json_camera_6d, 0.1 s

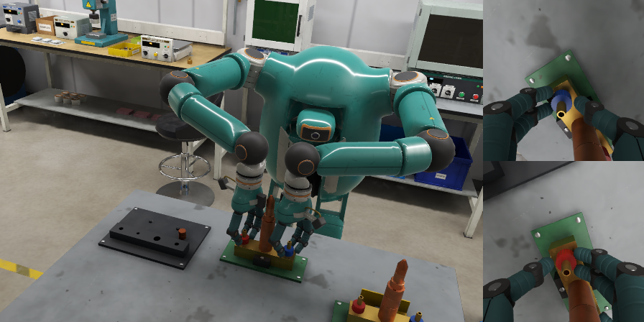R 5 179 983, -7 88 47, 58 -35 74, 23, tips 0 -20 144, 12 20 146, -12 20 146. L 109 203 958, -7 88 47, -80 23 -55, 24, tips 0 21 145, 12 -20 146, -12 -20 147. Base. Camera 681, 6 -88 -47
{"right": {"position": [0.005, 0.179, 0.983], "rotation": [-0.810, -0.325, 0.488, 0.582, -0.345, 0.736], "gripper": 0.023, "thumb": [0.000, -0.020, 0.144], "index": [0.012, 0.020, 0.146], "middle": [-0.012, 0.020, 0.146]}, "left": {"position": [0.109, 0.203, 0.958], "rotation": [0.594, 0.416, -0.688, -0.801, 0.235, -0.550], "gripper": 0.024, "thumb": [0.000, 0.021, 0.145], "index": [0.012, -0.020, 0.146], "middle": [-0.012, -0.020, 0.147]}, "base": [0.000, 0.000, 0.000]}

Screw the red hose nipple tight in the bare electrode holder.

{"right": {"position": [0.006, 0.179, 0.984], "rotation": [-0.988, -0.128, 0.088, 0.137, -0.457, 0.879], "gripper": 0.023, "thumb": [0.000, -0.020, 0.144], "index": [0.012, 0.020, 0.145], "middle": [-0.012, 0.020, 0.145]}, "left": {"position": [0.110, 0.202, 0.957], "rotation": [0.899, 0.257, -0.354, -0.432, 0.407, -0.805], "gripper": 0.026, "thumb": [0.000, 0.022, 0.145], "index": [0.012, -0.021, 0.146], "middle": [-0.012, -0.022, 0.147]}, "base": [0.000, 0.000, 0.000]}
